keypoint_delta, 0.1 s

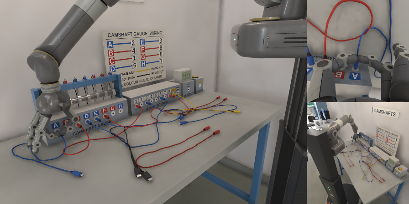R -362 354 686, -2 100 3, -69 0 -73, 0, tips 0 -13 159, 30 99 175, 0 8 160, -30 95 176. Base. Camera 1255, -1 33 95, 100 4 0

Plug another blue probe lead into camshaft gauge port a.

R492497509499500500499500500t500508494i500500500m500488493r500501500 B500500500
